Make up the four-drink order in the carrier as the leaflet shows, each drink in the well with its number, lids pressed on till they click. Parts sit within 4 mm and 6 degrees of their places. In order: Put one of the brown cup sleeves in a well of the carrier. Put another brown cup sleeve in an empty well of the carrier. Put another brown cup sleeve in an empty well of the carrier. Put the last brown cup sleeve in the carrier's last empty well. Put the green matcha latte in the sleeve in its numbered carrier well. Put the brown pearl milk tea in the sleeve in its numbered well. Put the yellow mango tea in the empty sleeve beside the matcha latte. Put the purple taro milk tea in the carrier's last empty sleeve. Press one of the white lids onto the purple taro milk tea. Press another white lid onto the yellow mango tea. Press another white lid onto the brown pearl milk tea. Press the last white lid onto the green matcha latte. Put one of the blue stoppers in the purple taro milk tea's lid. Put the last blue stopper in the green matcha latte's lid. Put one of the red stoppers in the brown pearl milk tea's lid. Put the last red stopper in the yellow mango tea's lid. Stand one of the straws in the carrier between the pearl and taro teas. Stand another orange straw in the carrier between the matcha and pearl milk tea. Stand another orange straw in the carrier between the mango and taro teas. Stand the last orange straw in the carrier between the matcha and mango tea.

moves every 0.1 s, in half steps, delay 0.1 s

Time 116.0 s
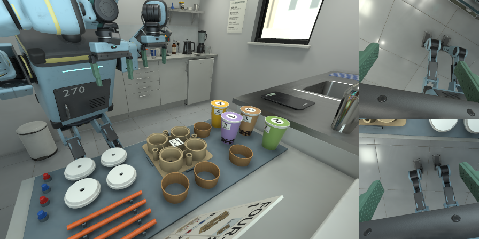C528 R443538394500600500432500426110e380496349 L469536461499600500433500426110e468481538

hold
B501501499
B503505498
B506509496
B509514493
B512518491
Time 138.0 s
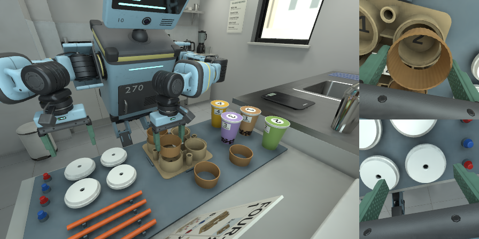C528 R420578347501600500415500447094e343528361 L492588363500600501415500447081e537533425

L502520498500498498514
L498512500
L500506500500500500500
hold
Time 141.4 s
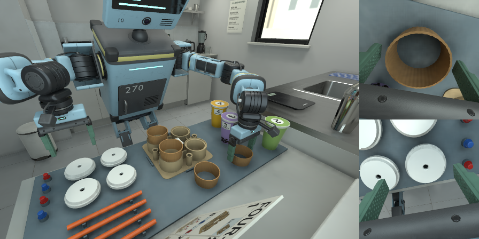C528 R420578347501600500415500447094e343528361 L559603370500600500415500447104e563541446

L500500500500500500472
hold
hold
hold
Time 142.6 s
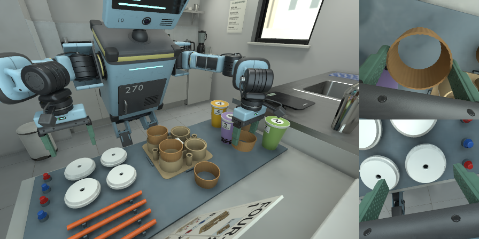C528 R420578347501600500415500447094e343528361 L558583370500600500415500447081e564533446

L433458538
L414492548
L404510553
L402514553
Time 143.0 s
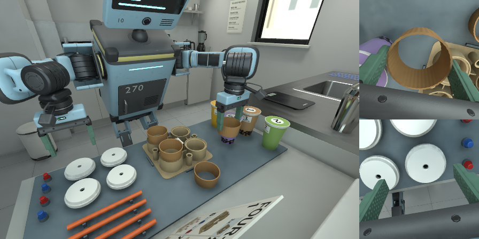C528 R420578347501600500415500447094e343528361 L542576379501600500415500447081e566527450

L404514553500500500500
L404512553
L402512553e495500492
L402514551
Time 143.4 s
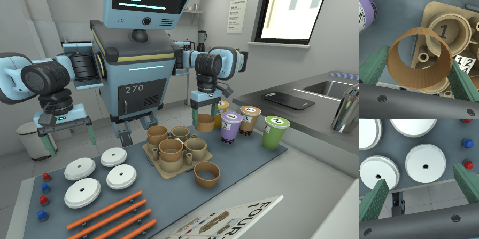C528 R420578347501600500415500447094e343528361 L524578389501600500415501447081e567529452

L410514546
L421518541
L444530529
L469540517
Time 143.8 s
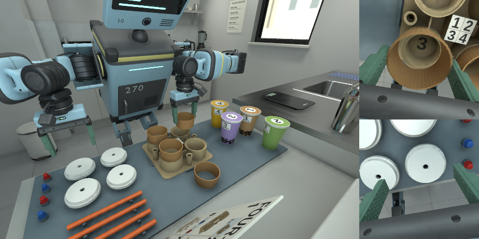C528 R420578347501600500415500447094e343528361 L505581399501600500415501447081e564530447

L489528507
L498510500
hold
hold
L498510500
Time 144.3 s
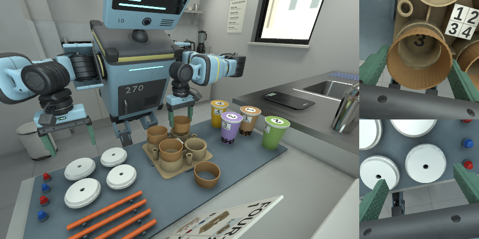C528 R420578347501600500415500447094e343528361 L501587401500600500415500447081e563533446

L498520500502500500500
L498524500504500500500
L498520498502500500513
L500514498
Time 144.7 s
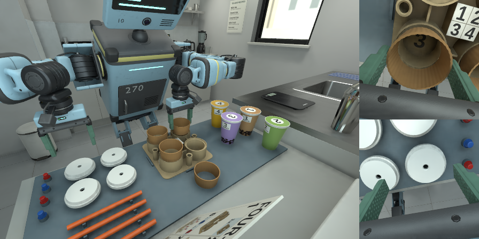C528 R420578347501600500415500447094e343528361 L501590402500600502415501447081e563535445

hold
hold
hold
hold
L502470496
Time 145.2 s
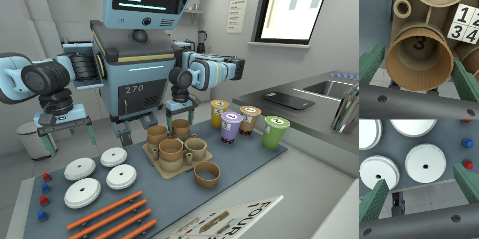C528 R420578347501600500415500447094e343528361 L501592401500600502415501447094e563536445

L505444486
L516440456
L525454427500500500510e484470483
L534478409e476482474
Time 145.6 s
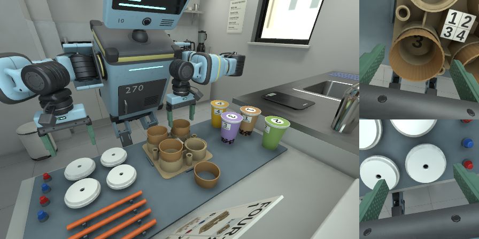C528 R420578347501600500415500447094e343528361 L502583397500600502415501447094e562531444

L537502400
L537514400500500502500
L537514398
L539516398
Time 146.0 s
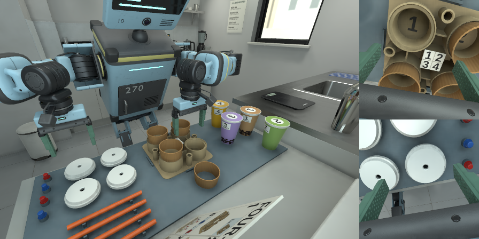C528 R420578347501600500415500447094e343528361 L510581376500600502415501447104e555530437

L537516398
L534520407498500500500
L529526421
L519536448
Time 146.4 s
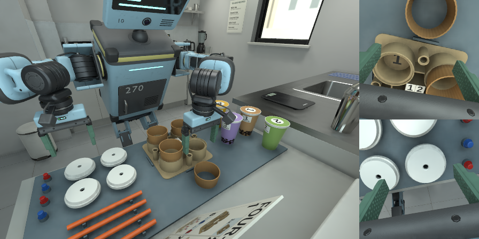C528 R420578347500600500415500447094e343528361 L518585355499600502415500447104e541531427

L509542471
L505532488
hold
hold
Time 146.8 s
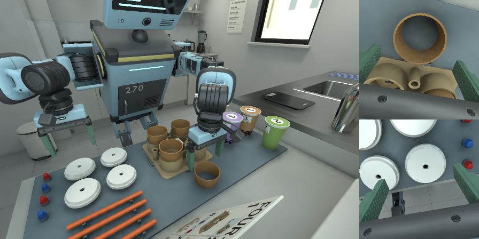C528 R420578347501600500415500447094e343528361 L521592347499600501415500447104e533535422

hold
L507524493498500500500
L513546485498500498500
L509556487
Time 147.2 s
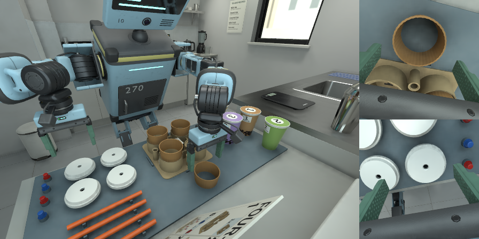C528 R420578347501600500415500447094e343528361 L521592347500600501415500447104e532536422

L503548494
L502530500
L500510500
hold
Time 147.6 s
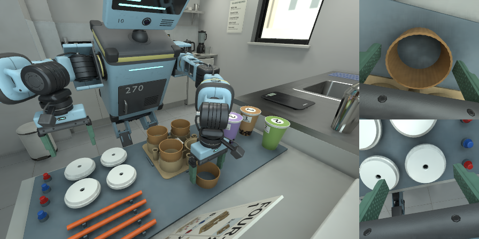C528 R420578347501600500415500447094e343528361 L523603345500600500415500447104e529541421

L500500500500500500471
L500500500
hold
hold
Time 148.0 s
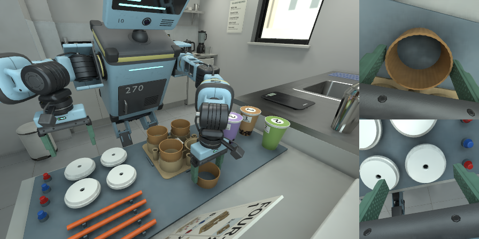C528 R420578347501600500415500447094e343528361 L523603345501600500415500447085e529541421

hold
hold
L500472502
L499444506498500500493
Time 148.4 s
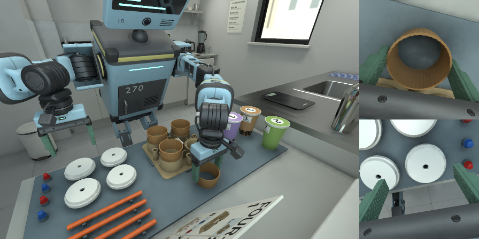C528 R420578347501600500415500447094e343528361 L523603345500600500415500447082e529541421

L496424522498500500504
L492422545
L490440565
L487466579
